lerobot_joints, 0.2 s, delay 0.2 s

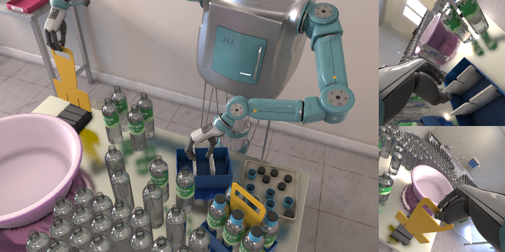R joints 27 87 -15 82 100 -60 -20, 453 -568 339, 7 2 -100, 98 18 7, 0, tips 16 39 124, 22 54 125, 4 51 125. L joints 68 34 -90 104 38 -50 30, 472 56 137, 16 8 -98, -63 78 -4, 33, tips 15 -23 124, 21 -71 125, 4 -71 125. Torso joints 443. Base. Camera 1123 385 1003, -61 -36 -71, -52 85 2
{"right_j1.pos": 26.6, "right_j2.pos": 87.4, "right_j3.pos": -14.8, "right_j4.pos": 82.2, "right_j5.pos": 99.7, "right_j6.pos": -59.7, "right_j7.pos": -20.1, "right_grip.pos": 0, "right_thumb_x.pos": 15.7, "right_thumb_y.pos": 39.2, "right_thumb_z.pos": 124.3, "right_index_x.pos": 21.6, "right_index_y.pos": 53.8, "right_index_z.pos": 124.7, "right_middle_x.pos": 4.1, "right_middle_y.pos": 51.3, "right_middle_z.pos": 124.7, "left_j1.pos": 67.5, "left_j2.pos": 33.5, "left_j3.pos": -90.4, "left_j4.pos": 103.8, "left_j5.pos": 38.1, "left_j6.pos": -49.7, "left_j7.pos": 29.9, "left_grip.pos": 35, "left_thumb_x.pos": 14.7, "left_thumb_y.pos": -22.9, "left_thumb_z.pos": 124.0, "left_index_x.pos": 21.4, "left_index_y.pos": -71.0, "left_index_z.pos": 125.1, "left_middle_x.pos": 3.8, "left_middle_y.pos": -71.2, "left_middle_z.pos": 125.1, "t1.pos": 442.7, "forward.pos": 0.0, "left.pos": 0.0, "turn_left.pos": 0.0}

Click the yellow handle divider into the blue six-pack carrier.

{"right_j1.pos": 51.9, "right_j2.pos": 75.1, "right_j3.pos": -15.4, "right_j4.pos": 86.4, "right_j5.pos": 85.3, "right_j6.pos": -83.4, "right_j7.pos": -12.0, "right_grip.pos": 0, "right_thumb_x.pos": 16.0, "right_thumb_y.pos": 49.5, "right_thumb_z.pos": 121.0, "right_index_x.pos": 20.6, "right_index_y.pos": 48.1, "right_index_z.pos": 122.9, "right_middle_x.pos": 4.5, "right_middle_y.pos": 45.5, "right_middle_z.pos": 121.6, "left_j1.pos": 62.9, "left_j2.pos": 44.0, "left_j3.pos": -87.0, "left_j4.pos": 118.5, "left_j5.pos": 28.9, "left_j6.pos": -60.7, "left_j7.pos": 48.8, "left_grip.pos": 36, "left_thumb_x.pos": 14.9, "left_thumb_y.pos": -22.1, "left_thumb_z.pos": 124.0, "left_index_x.pos": 21.4, "left_index_y.pos": -71.5, "left_index_z.pos": 125.1, "left_middle_x.pos": 3.8, "left_middle_y.pos": -71.7, "left_middle_z.pos": 125.0, "t1.pos": 441.8, "forward.pos": 0.0, "left.pos": 0.1, "turn_left.pos": 0.0}
